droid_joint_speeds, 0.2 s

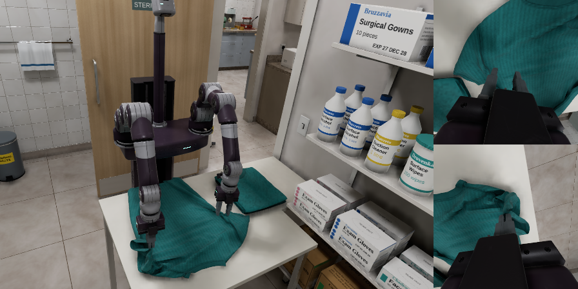R joints 6 57 -2 94 -1 25 1, 527 -241 929, 8 -2 -100, -11 -99 1, 2. L joints -9 35 39 75 10 31 -17, 483 100 928, 1 -9 -100, -30 -95 8, 36. Torso joints 799. Base. Camera 1294 -497 1815, -73 48 -48, 49 86 10

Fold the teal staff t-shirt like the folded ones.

[-0.27, -0.07, 0.03, 0.05, 0.03, -0.01, 0.07, 1.00, 0.28, -0.09, 0.05, 0.10, -0.22, -0.01, -0.40, 0.62, 0.000, 0.000, 0.000, 0.00]
